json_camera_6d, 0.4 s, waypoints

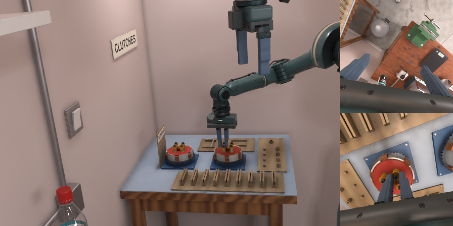R 212 121 1612, 9 95 31, -94 -2 33, 14. L 176 -105 861, 9 95 31, 18 29 -94, 110. Base. Camera 724, -9 -95 -31
{"right": {"position": [0.212, 0.121, 1.612], "rotation": [-0.320, 0.323, -0.891, -0.943, -0.016, 0.333], "gripper": 0.014}, "left": {"position": [0.176, -0.105, 0.861], "rotation": [0.980, -0.143, 0.140, 0.177, 0.293, -0.940], "gripper": 0.110}, "base": [0.000, 0.000, 0.000]}

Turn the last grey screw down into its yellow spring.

{"right": {"position": [0.212, 0.120, 1.611], "rotation": [0.402, 0.249, -0.881, -0.911, 0.207, -0.357], "gripper": 0.024}, "left": {"position": [0.175, -0.105, 0.861], "rotation": [0.980, -0.142, 0.140, 0.176, 0.293, -0.940], "gripper": 0.110}, "base": [0.000, 0.000, 0.000]}
